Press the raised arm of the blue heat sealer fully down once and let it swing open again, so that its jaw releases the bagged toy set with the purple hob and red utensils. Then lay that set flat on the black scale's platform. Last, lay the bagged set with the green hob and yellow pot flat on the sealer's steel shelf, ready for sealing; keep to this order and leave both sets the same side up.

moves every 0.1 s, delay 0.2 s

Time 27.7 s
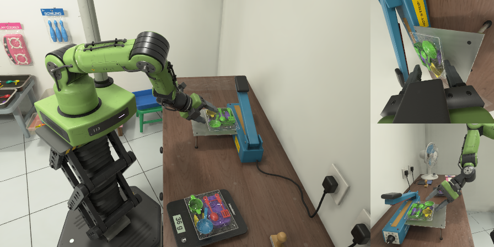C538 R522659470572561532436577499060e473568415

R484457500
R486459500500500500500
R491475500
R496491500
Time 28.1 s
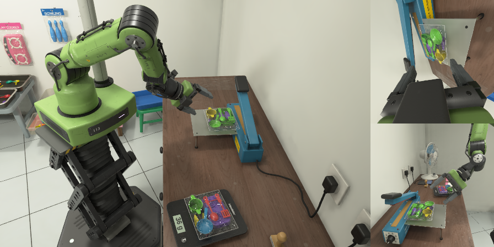C538 R515645469572561533436577498094e467553418

hold
hold
hold
hold
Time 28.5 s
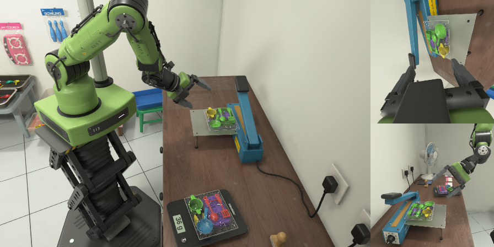C538 R513639469572561533436577499094e463546421

hold
hold
hold
hold
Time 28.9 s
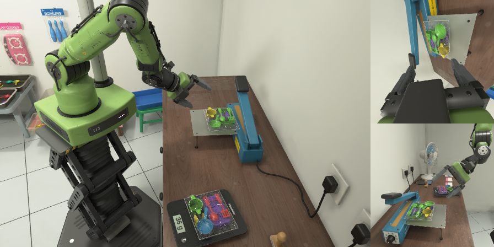C538 R513639470572561533436577499094e463546421

hold
hold
hold
hold
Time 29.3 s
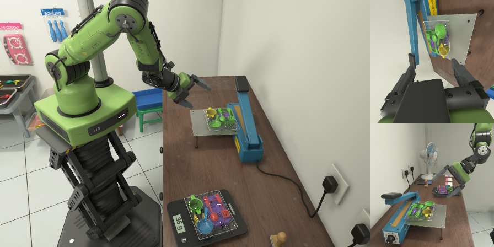C538 R513639469572561533436577499094e463546421

done
